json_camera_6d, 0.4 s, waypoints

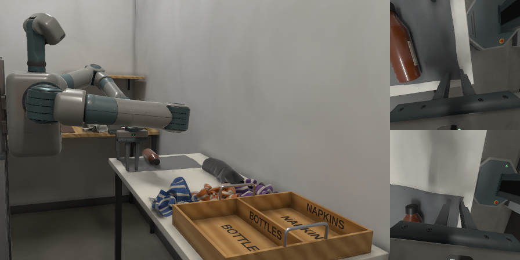R -278 165 1642, -4 99 16, -93 2 -37, 28. L -357 133 1828, -4 99 16, -93 3 -37, 28. Base. Camera 445, 4 -99 -16
{"right": {"position": [-0.278, 0.165, 1.642], "rotation": [0.371, 0.159, -0.915, -0.928, 0.024, -0.372], "gripper": 0.028}, "left": {"position": [-0.357, 0.133, 1.828], "rotation": [0.372, 0.162, -0.914, -0.928, 0.026, -0.373], "gripper": 0.028}, "base": [0.000, 0.000, 0.000]}

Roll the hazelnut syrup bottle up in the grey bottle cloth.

{"right": {"position": [-0.278, 0.167, 1.643], "rotation": [0.372, 0.162, -0.914, -0.928, 0.031, -0.372], "gripper": 0.023}, "left": {"position": [-0.357, 0.135, 1.828], "rotation": [0.365, 0.172, -0.915, -0.930, 0.028, -0.366], "gripper": 0.022}, "base": [0.000, 0.000, 0.000]}
